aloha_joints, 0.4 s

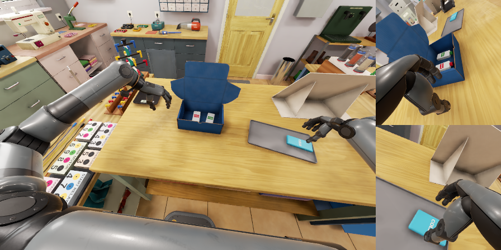R joints -10 66 10 107 58 -60 35, 528 -506 95, 6 20 -98, 94 -34 -1, 71, tips 17 3 124, 28 90 125, 6 91 125, -17 91 121. L joints 39 64 -30 105 98 -68 -34, 578 196 143, 2 -8 -100, -34 94 -8, 51, tips 17 -13 124, 27 -81 125, 6 -81 124, -16 -81 121. Torso joints 713. Base. Head 7 50. Camera 126 8 563, 63 7 -77, 11 -99 0
[0.683, 1.120, -0.515, 1.824, 1.713, -1.185, -0.587, 0.54, 0.017, -0.013, 0.124, 0.027, -0.081, 0.125, 0.006, -0.081, 0.124, -0.016, -0.081, 0.121, -0.170, 1.158, 0.179, 1.875, 1.016, -1.047, 0.613, 0.74, 0.017, 0.003, 0.124, 0.028, 0.090, 0.125, 0.006, 0.091, 0.125, -0.017, 0.091, 0.121, 0.713, 0.000, 0.000, 0.000, 0.114, 0.877]

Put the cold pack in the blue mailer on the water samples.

[0.684, 1.119, -0.516, 1.823, 1.713, -1.186, -0.587, 0.54, 0.017, -0.013, 0.124, 0.027, -0.081, 0.125, 0.006, -0.081, 0.124, -0.015, -0.081, 0.121, -0.168, 1.106, 0.111, 1.826, 0.962, -0.976, 0.592, 0.74, 0.017, 0.003, 0.124, 0.028, 0.090, 0.124, 0.006, 0.090, 0.125, -0.017, 0.090, 0.121, 0.713, 0.000, 0.000, 0.000, 0.114, 0.877]
